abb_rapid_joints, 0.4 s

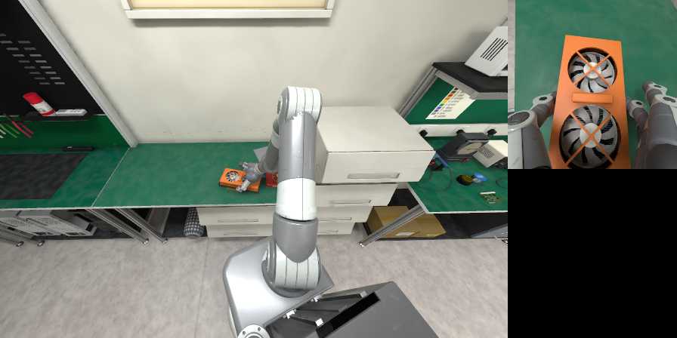R joints 27 47 7 118 80 34 -81, 594 -42 859, 41 44 -80, 80 -60 9, 103, tips 0 -67 175, 30 95 177, 0 59 178, -30 95 176. Torso joints 828. Camera 10 127 1692, 58 -25 -77, -39 -92 0
MoveAbsJ [27.3,47.3,6.7,117.9,79.5,34.5,-81.4], vmax, fine, tool0;
g_MoveTo 103.4;
Set_thumb [0.0,-67.3,175.4];
Set_index [30.3,95.3,176.6];
Set_middle [0.0,59.4,177.9];
Set_ring [-30.3,95.0,176.3];
Set_torso [828.2];

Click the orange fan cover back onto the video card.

MoveAbsJ [27.2,46.5,6.6,118.2,78.9,34.5,-80.7], vmax, fine, tool0;
g_MoveTo 103.9;
Set_thumb [0.0,-67.6,175.7];
Set_index [30.3,95.2,176.7];
Set_middle [0.0,59.6,178.0];
Set_ring [-30.3,94.7,176.5];
